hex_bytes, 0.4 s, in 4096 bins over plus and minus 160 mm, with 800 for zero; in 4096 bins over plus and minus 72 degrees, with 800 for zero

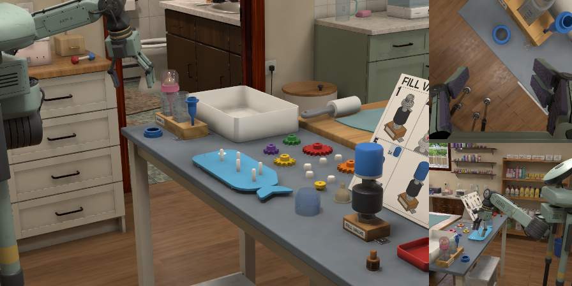R -244 457 1995, 14 96 25, 97 -8 -25, 94. Base. Camera 642, -1 31 95, 100 3 0

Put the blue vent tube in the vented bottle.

A18B828E67DC769968A12800800800
